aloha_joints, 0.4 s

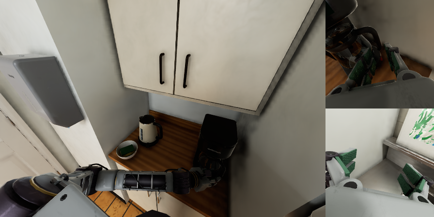R joints -1 43 54 113 -79 93 -24, 452 -520 463, 72 60 -35, 58 -80 -17, 112. L joints 21 37 -62 121 1 -43 -139, 491 -51 121, 66 -57 -48, -65 -76 1, 34. Torso joints 501. Camera 105 39 724, 76 40 -52, 46 -89 0
[0.367, 0.642, -1.084, 2.112, 0.015, -0.745, -2.428, 0.31, -0.016, 0.745, 0.947, 1.970, -1.377, 1.623, -0.427, 1.00, 0.501]

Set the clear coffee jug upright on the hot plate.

[0.286, 0.788, -1.053, 2.288, -0.014, -0.765, -2.388, 0.31, -0.015, 0.747, 0.945, 1.966, -1.378, 1.623, -0.429, 1.00, 0.501]
